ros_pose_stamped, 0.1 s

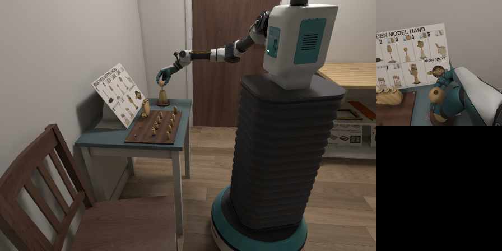R 516 -566 872, 39 55 -73, 81 -58 0, 33, tips 15 20 125, 24 68 125, 6 69 126, -10 43 56, -22 42 51. Base. Camera 537 874 1366, -11 -86 -50, -99 14 -2
pose: {position: {x: 0.5158, y: -0.5662, z: 0.8717}, orientation: {x: -0.827, y: -0.426, z: -0.325, w: 0.168}}
gripper: {position: 0.0332}
thumb: {thumb_x: 0.0153, thumb_y: 0.0203, thumb_z: 0.1246}
index: {index_x: 0.0239, index_y: 0.0681, index_z: 0.1253}
middle: {middle_x: 0.0061, middle_y: 0.0690, middle_z: 0.1259}
ring: {ring_x: -0.0104, ring_y: 0.0428, ring_z: 0.0558}
little: {little_x: -0.0217, little_y: 0.0417, little_z: 0.0507}
base: {forward: 0.0000, left: 0.0000, turn_left: 0.000}

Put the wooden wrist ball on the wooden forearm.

pose: {position: {x: 0.5162, y: -0.5664, z: 0.8485}, orientation: {x: -0.827, y: -0.426, z: -0.325, w: 0.168}}
gripper: {position: 0.0186}
thumb: {thumb_x: 0.0166, thumb_y: 0.0402, thumb_z: 0.1204}
index: {index_x: 0.0227, index_y: 0.0602, index_z: 0.1231}
middle: {middle_x: 0.0058, middle_y: 0.0581, middle_z: 0.1225}
ring: {ring_x: -0.0106, ring_y: 0.0432, ring_z: 0.0556}
little: {little_x: -0.0212, little_y: 0.0417, little_z: 0.0507}
